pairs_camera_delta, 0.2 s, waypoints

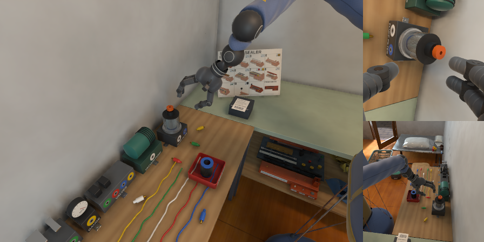R 37 -98 828, -53 49 70, -77 -63 -14, 70, tips 0 -47 177, 15 45 178, -15 45 178. Camera 725, -5 -76 -64

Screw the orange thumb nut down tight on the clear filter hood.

position x=+27 y=+0 z=-14 rotation rx=+7.8 ry=-9.2 rz=+2.4 grip=+1 thumb thumb_x=+0 thumb_y=+0 thumb_z=+0 index index_x=+0 index_y=+0 index_z=+0 middle middle_x=+0 middle_y=+0 middle_z=+0
